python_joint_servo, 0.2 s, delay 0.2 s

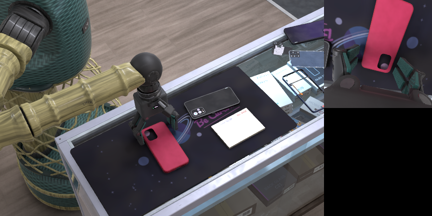R joints 150 73 41 124 -79 -90 93, 570 -428 971, 7 -9 -99, -76 -65 1, 96. Torso joints 510. Camera 865 -1273 2146, -19 61 -77, 97 24 -6
arm.servo_j([2.613, 1.274, 0.713, 2.161, -1.387, -1.575, 1.622])
arm.gripper.move(0.096)
torso.move(0.510)

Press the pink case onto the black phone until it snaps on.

arm.servo_j([2.607, 1.272, 0.696, 2.170, -1.659, -1.575, 1.624])
torso.move(0.511)
